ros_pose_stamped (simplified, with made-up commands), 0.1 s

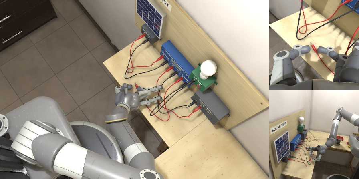R 499 101 45, 62 49 -61, 70 -70 15, 22, tips 0 -24 158, 30 125 157, 0 21 160, -30 124 157. Base. Camera 272 -275 1388, 15 26 -95, 85 -52 0
pose: {position: {x: 0.4991, y: 0.1006, z: 0.0450}, orientation: {x: -0.817, y: -0.374, z: -0.427, w: 0.102}}
gripper: {position: 0.0221}
thumb: {thumb_x: 0.0000, thumb_y: -0.0240, thumb_z: 0.1581}
index: {index_x: 0.0303, index_y: 0.1247, index_z: 0.1568}
middle: {middle_x: 0.0000, middle_y: 0.0215, middle_z: 0.1601}
ring: {ring_x: -0.0303, ring_y: 0.1243, ring_z: 0.1571}
base: {forward: 0.0000, left: 0.0000, turn_left: 0.000}

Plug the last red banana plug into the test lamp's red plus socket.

pose: {position: {x: 0.5080, y: 0.0999, z: 0.0358}, orientation: {x: -0.818, y: -0.375, z: -0.423, w: 0.104}}
gripper: {position: 0.0220}
thumb: {thumb_x: 0.0000, thumb_y: -0.0244, thumb_z: 0.1587}
index: {index_x: 0.0303, index_y: 0.1248, index_z: 0.1565}
middle: {middle_x: 0.0000, middle_y: 0.0214, middle_z: 0.1601}
ring: {ring_x: -0.0303, ring_y: 0.1245, ring_z: 0.1569}
base: {forward: -0.0001, left: 0.0000, turn_left: 0.000}
